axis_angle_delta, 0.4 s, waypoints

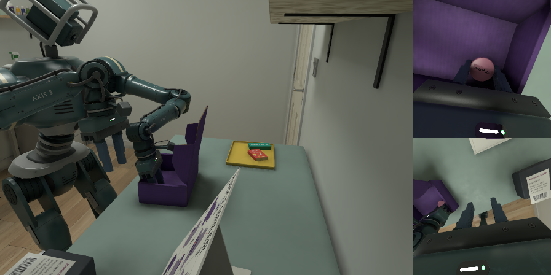R 469 -198 223, 17 1 -98, 7 -100 1, 38. L 430 23 23, 26 10 -96, 33 -94 -1, 48. Base. Camera 937 -648 523, -41 84 -35, 89 45 2

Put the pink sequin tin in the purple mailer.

right position: 0.0 0.0 0.0
left position: -0.1 0.0 -0.7; rotation: -0.75 -0.64 -0.19 0.2; gripper: 4.4
base: 0.0 0.0 0.0
